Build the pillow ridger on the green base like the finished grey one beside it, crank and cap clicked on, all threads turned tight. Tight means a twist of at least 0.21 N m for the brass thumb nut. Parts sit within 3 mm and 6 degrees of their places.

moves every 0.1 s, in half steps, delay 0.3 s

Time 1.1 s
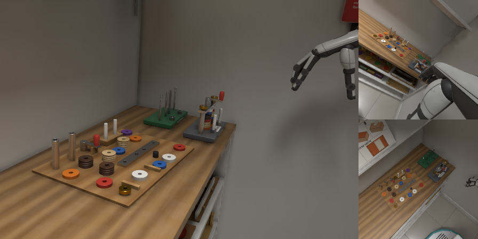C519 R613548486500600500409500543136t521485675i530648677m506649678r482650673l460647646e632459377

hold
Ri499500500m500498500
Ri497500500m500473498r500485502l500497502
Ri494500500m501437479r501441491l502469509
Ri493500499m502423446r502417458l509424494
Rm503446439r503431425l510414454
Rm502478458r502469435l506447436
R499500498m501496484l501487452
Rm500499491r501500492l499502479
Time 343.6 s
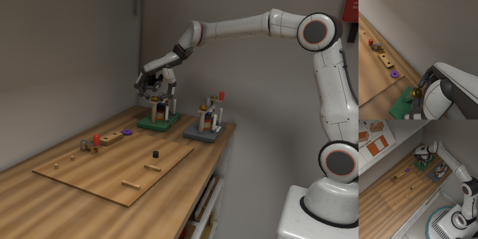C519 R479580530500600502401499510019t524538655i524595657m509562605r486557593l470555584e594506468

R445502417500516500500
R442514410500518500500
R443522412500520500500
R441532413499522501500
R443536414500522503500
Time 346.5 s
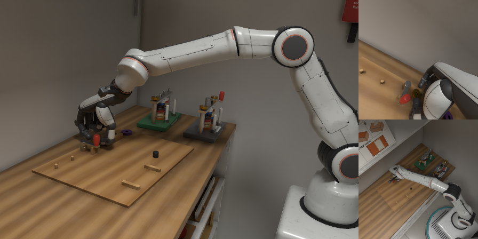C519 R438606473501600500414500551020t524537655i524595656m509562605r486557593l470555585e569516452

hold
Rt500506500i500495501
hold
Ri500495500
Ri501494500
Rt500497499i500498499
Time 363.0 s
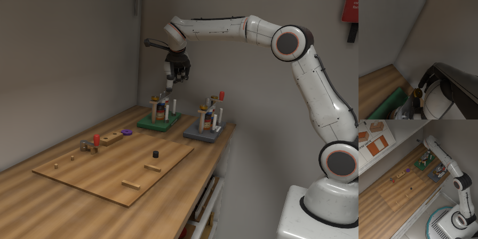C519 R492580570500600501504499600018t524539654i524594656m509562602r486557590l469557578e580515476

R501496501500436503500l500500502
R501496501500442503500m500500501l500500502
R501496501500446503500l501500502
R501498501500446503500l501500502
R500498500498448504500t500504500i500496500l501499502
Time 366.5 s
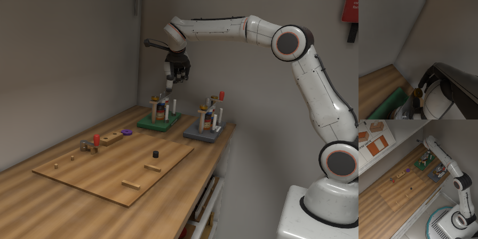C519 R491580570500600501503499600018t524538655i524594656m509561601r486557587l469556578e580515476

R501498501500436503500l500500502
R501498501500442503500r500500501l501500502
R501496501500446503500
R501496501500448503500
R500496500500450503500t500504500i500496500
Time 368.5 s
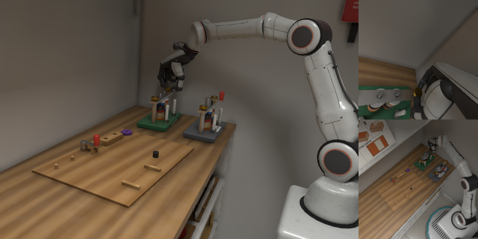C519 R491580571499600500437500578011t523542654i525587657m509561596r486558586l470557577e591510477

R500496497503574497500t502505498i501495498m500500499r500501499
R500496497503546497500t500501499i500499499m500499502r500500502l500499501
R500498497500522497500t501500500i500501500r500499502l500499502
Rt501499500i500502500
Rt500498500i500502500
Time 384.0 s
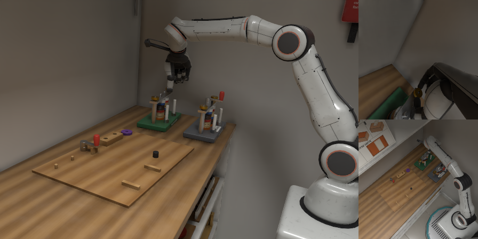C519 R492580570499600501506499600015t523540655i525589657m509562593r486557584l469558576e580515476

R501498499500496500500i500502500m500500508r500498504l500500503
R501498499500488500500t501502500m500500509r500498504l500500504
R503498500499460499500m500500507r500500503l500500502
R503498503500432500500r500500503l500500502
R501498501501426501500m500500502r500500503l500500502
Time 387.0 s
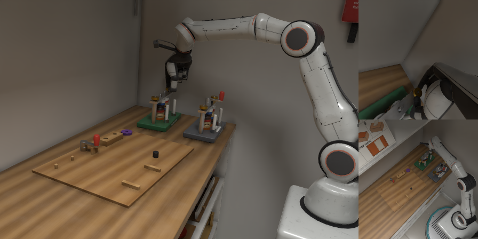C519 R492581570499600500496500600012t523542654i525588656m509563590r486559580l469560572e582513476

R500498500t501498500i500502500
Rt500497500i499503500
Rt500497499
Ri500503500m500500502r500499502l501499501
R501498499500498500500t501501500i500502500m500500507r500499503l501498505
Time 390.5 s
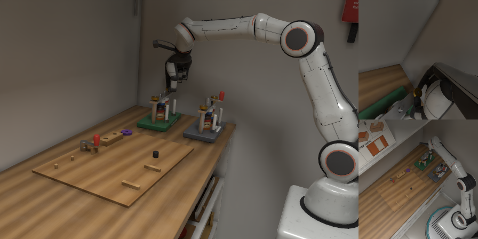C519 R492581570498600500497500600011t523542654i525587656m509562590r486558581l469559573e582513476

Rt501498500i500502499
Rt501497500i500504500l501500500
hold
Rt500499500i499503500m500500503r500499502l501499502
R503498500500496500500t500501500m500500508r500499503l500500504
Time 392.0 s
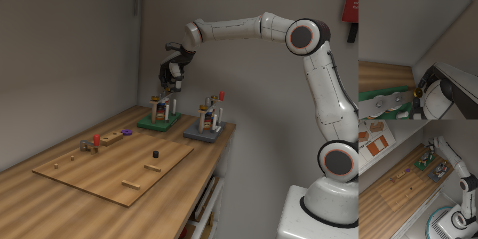C519 R492581571502600501437500578018t524539654i524594656m509561605r486558593l469557583e591510477

R500498500499448501500
R500498500497460503500i500495500
R500498500497478503500t500497500i501495500
R501498499499496501500i501495500
R501498499499506501500t500500499i500499500
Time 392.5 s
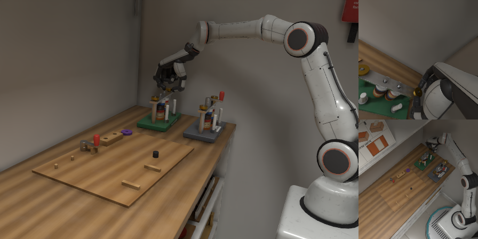C519 R491580571501600501408500539013t524542655i524591656m509561605r486557594l470556585e590513484

R503498497500524500500t500504499i500497499m500501499r500500498l500500499
R503498497500544500500t501508498i501495497m500500496r500500496l501500496
R504498496501552501500t501508497i501493496m500500495r500500496
R503498497503552500500t501507498m500500495r500500496l501501496
R502496496501552499500t501508498i501492497m500500495r500500496l501501496
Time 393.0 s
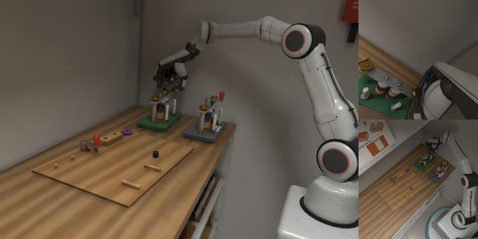C519 R491581572500600500409500542013t524541654i525589657m509561605r486557594l470556585e590513483

R502496496501554499500m500500496r500501496
R502496496501558499500m500500496r500501496l500501497
R500496497501562499500m500500496r500501496l500501497
R500498497501572499500m500500496r500501496l500501497
R500496497503582497500t501507497i501493497m500500497
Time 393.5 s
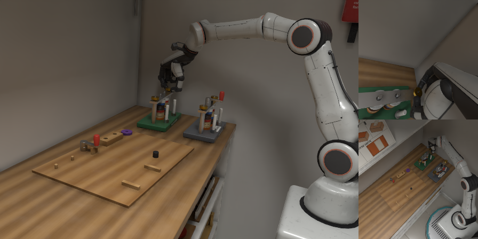C519 R492581571499600499445500584010t524543654i525588656m509561596r486557586l470557578e590510475

R500496497503562497500t501503499i501497499m500501500r499500500l501500500
R499496499503532497500t501500500i500501500m500500502r500499502l500500502
R500496500500512497500t501499500
Rt501499500i500502500r500500501
Rt501498500i500502500m500500501
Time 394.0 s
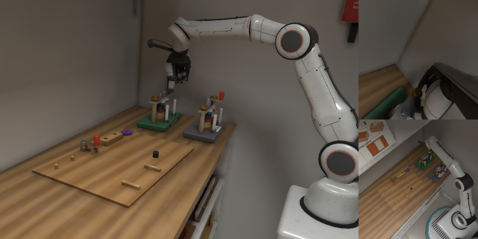C519 R492581570499600500501500600011t523542654i525587656m509562592r486558582l470558575e581514476

R501498499t500497500i499504500
hold
Rt500499500i499503500m500500502r500500502l501499501
Rt501501500m500500506r500500503l500499502
R501498499500496500500m500500508
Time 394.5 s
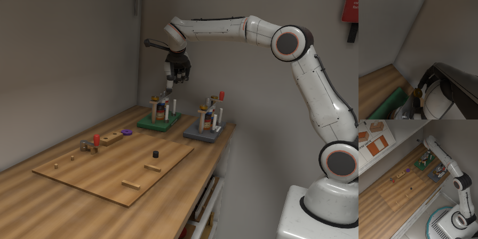C519 R492580570500600500506500600016t524539655i525591657m509562594r486557584l469558576e579515477

R501498499500486500500m500500507r500500503l500500502
R503498500500456500500m500500505r500500503l500500502
R503498503500428500500r500500503l500500502
R503496503501426501500r500500503l500500502
R501496501500434503500r500500503l501500502
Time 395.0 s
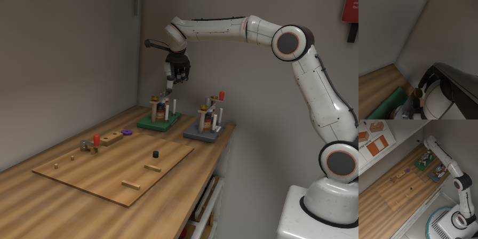C519 R492581570500600500501500600018t524539655i524594657m509561602r486557587l469557579e580514476

R501498499500440503500r500500503l501500502
R501498501500444503500l501500502
R501496501498448504500l500499502
R500496500498450504500t500502500i500498500l501499502
R500496500500448503500t500505500i501495500
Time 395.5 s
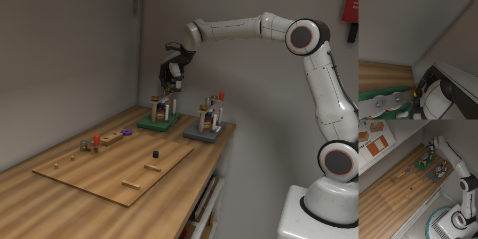C519 R491581571502600501441500581018t524539655i524594657m509561605r486557592l469557582e590510476

R500496500499448501500i501495500
R500498500497460503500t499500500i501495500
R500498500497480503500t499498500i500495500
R501498499499496501500i500498500
R501498499499506501500t500503498i500498498m500501500l500500499
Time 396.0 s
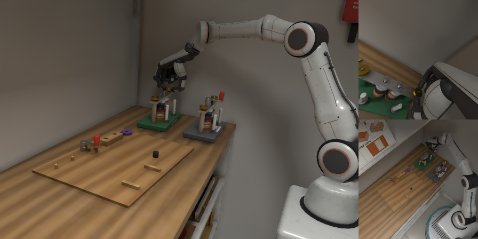C519 R491580571501600502410500543013t525542655i525590657m509561605r486557593l470556585e590512483

R503498497500524500500t501507498i501495497m500500496r499500496l500500496
R503498497500544500500t501508497i501492496m500500495
R504496496500554500500m500500495r500500496l501501496
R503498497500554500500t501508498i501492497m500500495r500500496l501501496
R502498496503552500500m500500496r500501496
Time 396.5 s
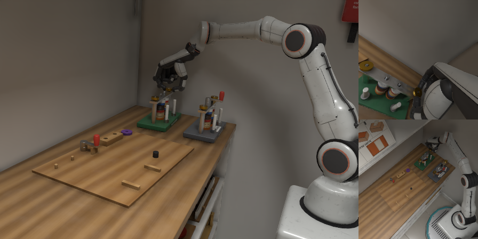C519 R491581571500600500411500546012t524542654i525588656m509562603r486557591l470556582e591512481

R502496496503552500500m500500496r500501496l500501497
R502496496501556499500m500500496r500501496l500501497
R502498496503564497500m500500496r500501496l500501497
R500498497503572497500m500500496r500501496l500501497
R500496497501580499500t502507497m500501497
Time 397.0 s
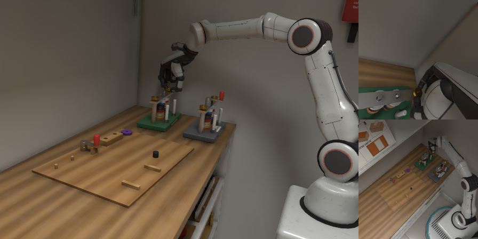C519 R492581571499600500441500580011t523542654i525587656m509562596r486557586l470557577e591509476

R500496497501564499500t501503499i501497499m500501500r499500500l501500500
R499496499502532496500t501500500i500501500m500500502r500499502l500499502
R499496499502512496500t501499500i500502500
Rt500499500r500500501
Rt500498500i499502500
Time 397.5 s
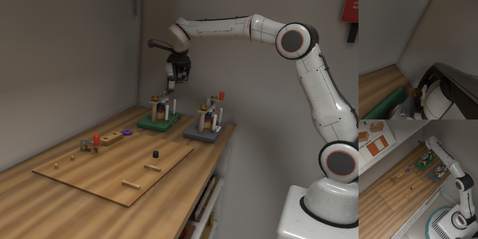C519 R492581570498600500501500600012t523542655i525587656m509562591r486558581l469559573e582514476

Rt500497500i500504500
Rt500497500i500503500
Rt500499500i499503500m500499504r500500503l501500502
Rt501501500m500499508r500500506l500500504
R503498500500496500500m500500509r500499505l500500504
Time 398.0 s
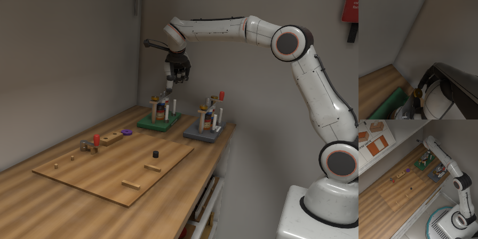C519 R492580570500600501506499600016t523539655i525591657m509562593r486557583l469558575e579515476

R503498500500490500500i500501500m500501507r500498504l500499502
R503498500499466501500m500501505r500500503l500500502
R503498500499436501500r500501505l500500502
R503498500500426500500r500500503l500500502
R501498501500432503500r500500502l501500502
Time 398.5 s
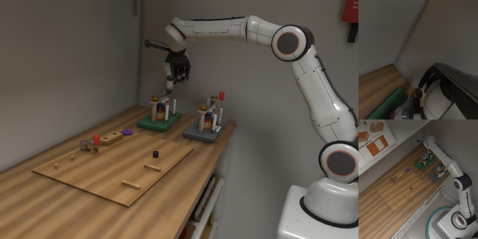C519 R491581570500600501499499600018t524538655i524594657m509562603r486556589l469557580e582513476

R501498501500438503500l501499502
R501496501500444503500
R500496500500448503500
R500496500498450504500l500499501
R501496501497448503500t500505500i500495500
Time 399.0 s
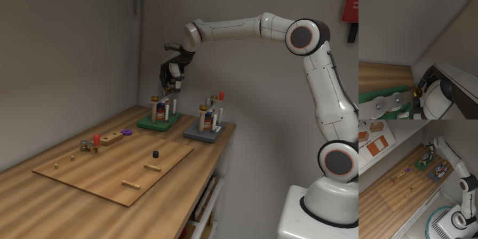C519 R492581571501600501439500580018t524539655i524594657m509562605r486556593l469557583e590510477

R500498500499446501500
R499498499499456501500i500495500
R500498500497474503500t500498500i501495500l501500501
Ri501494500
R501498499499502501500t500500499i500498499
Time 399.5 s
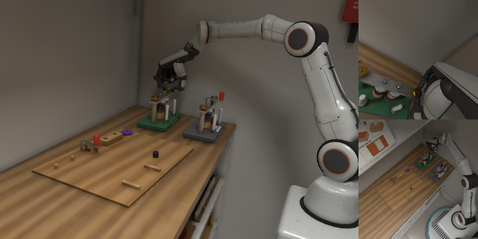C519 R491581571501600501411500545013t524542655i524591657m509562605r486556593l469556584e591512482

R503498497500518500500t500505498i500497498m500500498r500501498l500500498
R504498496500540500500t501508497i501495496m500499495r500500496l500500496
R503498497501552501500t501508497i501493496r500500496l501500496
R503498497501552501500t501509498i501492497m500500495r500500496l501501496
R503496497501552499500m500500495r500500496l501501496
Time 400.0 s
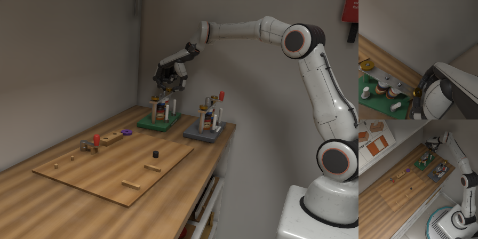C519 R491581571500600500408500540013t524541655i525588657m509562605r486557593l470556584e590513484

R502496496501552499500r500500496
R502498496501556499500t502508497m500500496r499501496l500501497
R500496497501560499500m500500496r499501496l500501497
R500496497503568497500
R500496497503578497500m500501496r500501497l500501497
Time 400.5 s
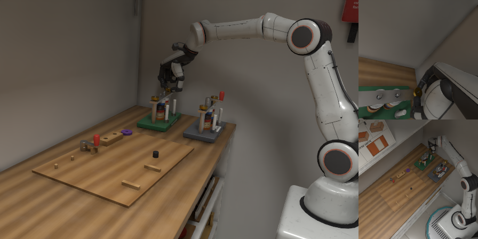C519 R492581571499600499439500579011t523542655i525587656m509561596r487557586l470557578e591510476

R500496497503572497500t501505498i501496498m500501499r500501499l500500499
R499496499503542497500t500501500i500499500m500500502r500500501l500500501
R499496499500518497500t500499500i500501500
Rt501499500i500502500
Rt501498500i500502500
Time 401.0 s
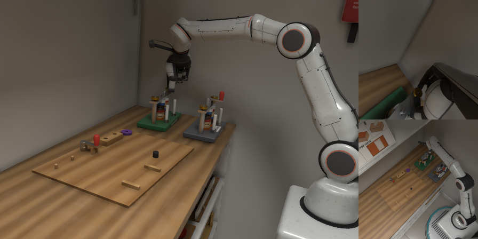C519 R492581570499600500498500600012t523542655i525587656m509562591r486558581l469558574e582513476

Rt500498500i499503500
Rt500496500i500503500
Rt500498500i499504500m500500503r500499503l500499502
Rt501501500m500500507r500498504l501498504
R503498500500496500500m500500508r500498504l501498504
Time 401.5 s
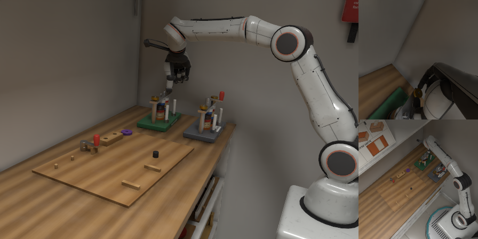C519 R492580570500600500506500600015t523539655i525590657m509562594r486557583l469558575e579515477

R503498500501490501500m500500507r500500503l501498504
R503498500500464500500m500500505r500500503l501499504
R501498499500432500500r500500503
R501496501500424503500r500500503l500500502
R501496501500432503500l500500502
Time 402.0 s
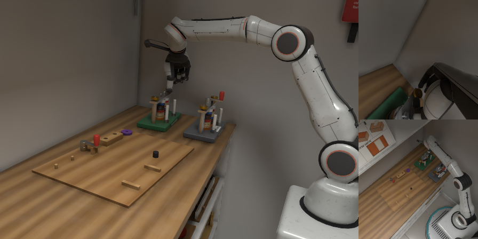C519 R492581570500600500499500600018t524539655i524594657m509561603r486556588l470555581e582513476

R501498501500440503500r500501502
R501498501500444503500
R501496501500448503500r500501502
R500496500500448503500i500499500
R500496500499448501500t500505500i501494500
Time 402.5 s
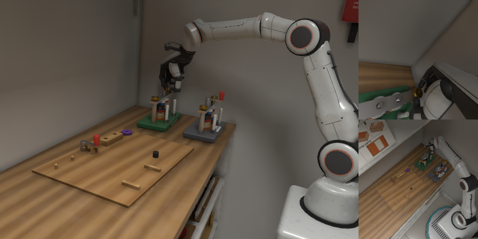C519 R491581571501600501443500582018t524539655i524594657m509561605r486556592l470555584e590510476

R500496500497448503500
R500498500497458503500i501494500
R501498501500474503500t500498499i500498499
R501498499499492501500t500501498i500497498m500501499r500500499
R501498499499504501500t500505498i501494497m500500496r500500496l501501497
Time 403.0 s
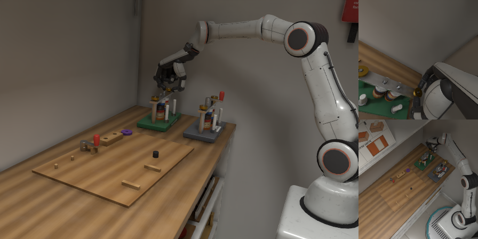C519 R491581571501600501411500545013t524541655i525590657m509561605r486557594l470555584e590512482

R503498497499520501500t500507498i501493497m500500495l501501496
R503496497500542500500t500503499i500496498m500500495r500500496
R503496497500552500500t501504499i501496499m500500495r500500496l501501496
R502498496501552501500i501495499m500500496r500500496
R502498496501552499500t502506498i501494498m500500496r499501496l500501497
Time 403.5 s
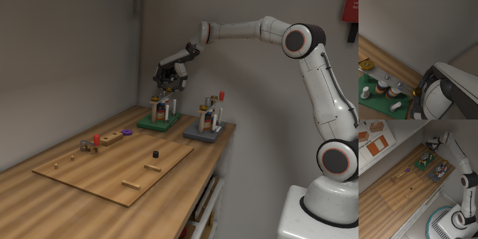C519 R491581572500600500409500541011t524542654i525588656m509562601r486557591l470556582e590513483

R502496496501552499500t502507498m500500496r499501496l500500497
R502498496501556499500i501493497m500500496r500501496l500501497
R502496496501560499500t501508497i501492496m500501496r500501496l500501497
R500496497503570497500t501508497m500501497l500501497
R499496496503580497500m500502498r499502498l500501498
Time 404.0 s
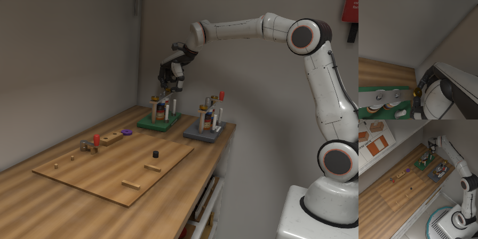C519 R492581571499600499444500583011t524542654i525587657m509562594r486557584l470557576e590510476

R499496496503568497500t501504499i501496499m500501500r500501500l500500499
R499496499503538497500t501500500i500500501m500499501r500499501l500499502
R499496499500516497500t501499500i500501500
Rt501499500i500502500m500499501l501500501
Rt501498500i500502499
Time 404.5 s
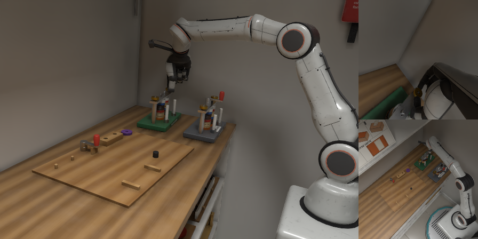C519 R492581570499600501502499600013t523541654i525587657m509564590r486559581l469559573e581514476

Rt500497500i499503500
Rt500497500i499503500
Rt500499500i499504500m500499505r500499503l501498503
Rt501501500m500500509r500497504l500498505
Rm500500509r500500508
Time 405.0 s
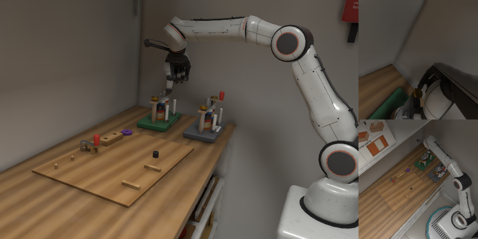C519 R492580570500600500506500600016t524538655i525590657m509562591r486558582l469558574e579515477

R503498500500496500500m499500508
R503498500500486500500t500501500r500500504l501500502
R503498500500458500500m500500503r500500503l501500502
R501498501500428500500r500500503l500500502
R503496500500424503500m500501501l500500503
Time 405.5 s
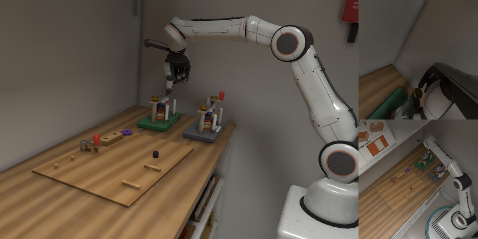C519 R492581571500600500503500600018t524538655i524594657m509561603r486557590l469556579e580514476

R501496501500432503500
R500496500500442503500l501500502
R501498501500446503500m500500501l501500502
R503496500500446503500
R500496500498448504500t500502500i500498500
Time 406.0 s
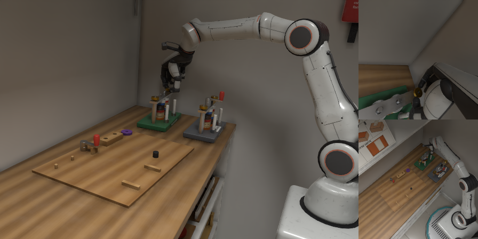C519 R491581571501600501446500584018t524539655i524594657m509562605r486557593l469556583e590510476

R500498500497448503500t500505500i501495500
R501498501499448501500i501495500
R500498500499460501500t499500500i501494500
R499498499497478503500t499498500i500495500
R501498499499494501500t500501499i500498499m500500499l500500499
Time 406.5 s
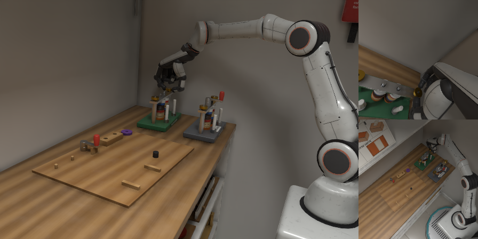C519 R491581571501600501412500547014t524541655i525591657m509562605r486557593l470556585e590512483

R503498497499508501500t501505498i501496497m500500496r500501497l500500497
R502498496499526501500t501508497i501493496m500499495r500500496l501500496
R503498497500544500500m500500495r500500496
R502496496503552500500t501508498i501492497m500500495r500500496l501501496
R502496496503554500500m500500496r500500496
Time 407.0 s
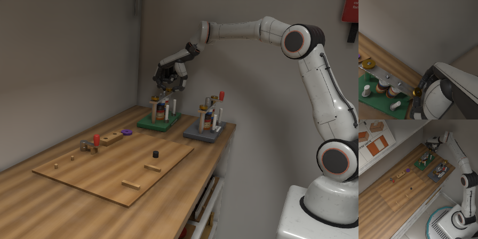C519 R491581571500600501407500536012t524542654i525589657m509562604r486557593l470556584e590513484

R502496496500554500500m500500496r499500496l500501497
R502496496501552499500m500500496r499501496l500501497
R502496496503558497500t502508497m500500496r500501496l500501497
R500496497503562500500m500500496r500501496l500501497
R499496496503572500500
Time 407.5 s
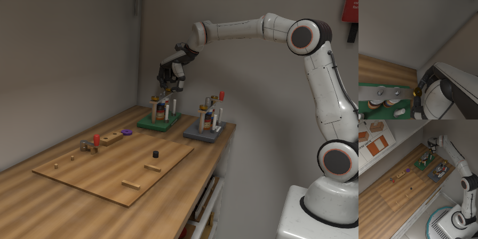C519 R492581571500600499433500574010t523543654i525587656m509561596r486557586l470557578e591510477

R499496496503582497500t502507497m500501498l500501498
R497496497503564497500t501503499i501497499m500501500l500500499
R499496499503534497500t501500500i500501500m500500502r500500501l500500501
R499494499500512497500t501500500m500499502
Rt501499500i500502500
